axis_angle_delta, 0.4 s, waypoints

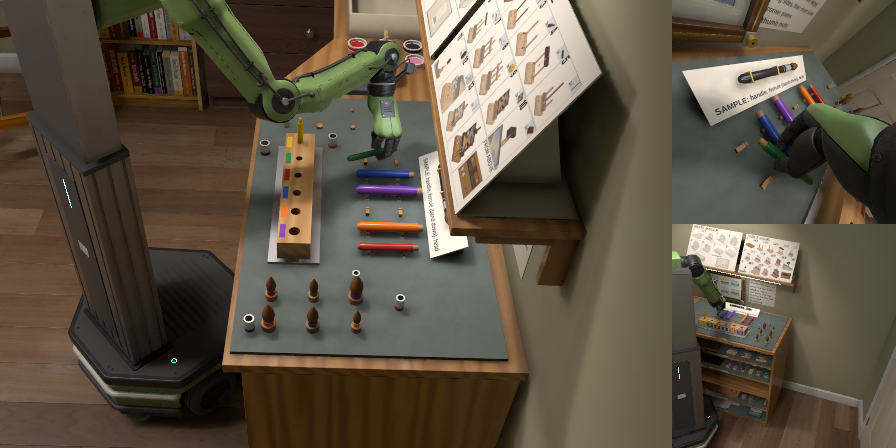R 430 -420 891, -7 21 -98, -40 -90 -16, 9, tips 15 34 125, 24 59 125, 7 58 125, -10 43 56. Base. Camera -595 -1321 1972, 50 51 -70, 74 -68 4

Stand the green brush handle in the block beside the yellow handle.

position: -4.3 0.1 2.8; rotation: -0.08 0.09 0.99 28.2; gripper: 0.0; thumb: 0.2 1.8 -0.6; index: -0.2 -0.8 -0.3; middle: -0.1 -0.8 -0.4; ring: 0.0 0.0 0.0
base: 0.0 0.0 0.0
